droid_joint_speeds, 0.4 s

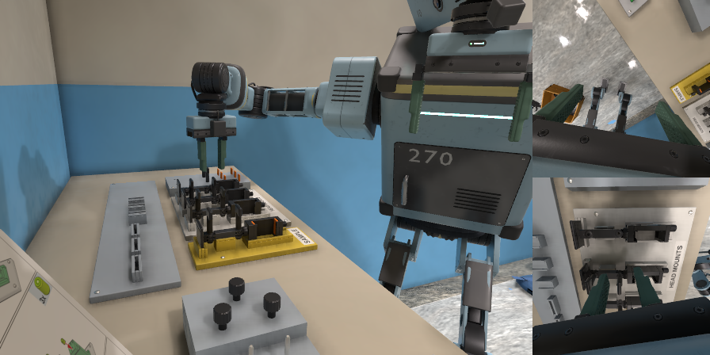R joints -38 77 82 120 92 -103 134, 328 -523 106, 0 0 -100, -89 45 0, 38. L joints 147 13 -87 94 116 -96 84, 432 -4 250, 0 0 -100, 0 -100 0, 110. Torso joints 345. Base. Camera 969 -13 300, -84 -47 -27, -49 87 2

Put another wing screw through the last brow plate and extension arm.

[-0.09, -0.44, 0.27, -0.09, -0.08, -0.16, -2.12, 0.66, 0.01, 0.00, 0.01, -0.01, 0.01, -0.01, 0.00, 0.00, -0.005, 0.000, 0.000, 0.000]
